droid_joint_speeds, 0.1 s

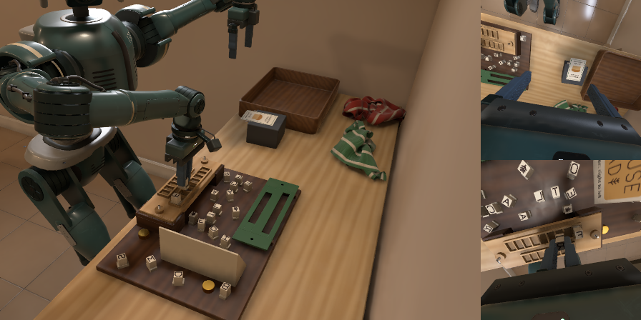R joints 107 32 -111 115 -80 77 79, 376 -111 116, -4 -6 -100, 0 -100 6, 15. L joints 122 62 -87 112 -63 112 -124, 356 278 335, 0 0 -100, 0 100 0, 110. Torso joints 361. Base. Camera 781 -811 715, -29 78 -55, 92 38 6

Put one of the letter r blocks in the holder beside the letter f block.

[-0.10, -0.03, -0.06, -0.01, -0.12, -0.08, 0.03, 1.00, 0.00, 0.01, 0.00, 0.00, 0.00, 0.00, 0.00, 0.00, 0.000, 0.000, 0.000, 0.00]
